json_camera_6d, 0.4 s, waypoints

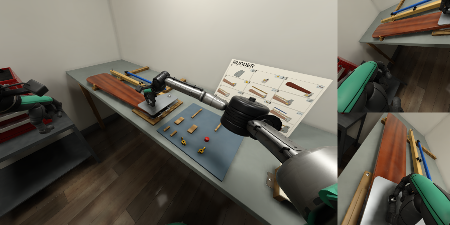R -112 -48 670, -4 76 65, -59 -55 60, 8, tips 17 30 106, 18 62 108, 6 44 66, -10 42 59, -21 40 53. L -384 37 387, -3 77 64, 25 63 -74, 28, tips 16 -17 107, 16 -76 108, 6 -43 74, -10 -40 66, -22 -39 60. Base. Head -15 33. Camera 441, 3 -77 -64
{"right": {"position": [-0.112, -0.048, 0.670], "rotation": [-0.809, 0.358, -0.466, -0.586, -0.548, 0.597], "gripper": 0.008, "thumb": [0.017, 0.030, 0.106], "index": [0.018, 0.062, 0.108], "middle": [0.006, 0.044, 0.066], "ring": [-0.010, 0.042, 0.059], "little": [-0.021, 0.040, 0.053]}, "left": {"position": [-0.384, 0.037, 0.387], "rotation": [0.967, -0.141, 0.212, 0.253, 0.626, -0.738], "gripper": 0.028, "thumb": [0.016, -0.017, 0.107], "index": [0.016, -0.076, 0.108], "middle": [0.006, -0.043, 0.074], "ring": [-0.010, -0.040, 0.066], "little": [-0.022, -0.039, 0.060]}, "base": [0.000, 0.000, 0.000], "head": [-0.267, 0.569]}

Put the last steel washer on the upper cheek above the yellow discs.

{"right": {"position": [-0.112, -0.048, 0.670], "rotation": [-0.809, 0.359, -0.465, -0.586, -0.548, 0.597], "gripper": 0.013, "thumb": [0.017, 0.026, 0.106], "index": [0.018, 0.066, 0.108], "middle": [0.006, 0.044, 0.067], "ring": [-0.010, 0.042, 0.060], "little": [-0.021, 0.040, 0.054]}, "left": {"position": [-0.384, 0.037, 0.387], "rotation": [0.966, -0.142, 0.215, 0.256, 0.626, -0.737], "gripper": 0.028, "thumb": [0.016, -0.017, 0.107], "index": [0.016, -0.076, 0.108], "middle": [0.006, -0.043, 0.074], "ring": [-0.010, -0.040, 0.066], "little": [-0.021, -0.039, 0.060]}, "base": [0.000, 0.000, 0.000], "head": [-0.268, 0.569]}
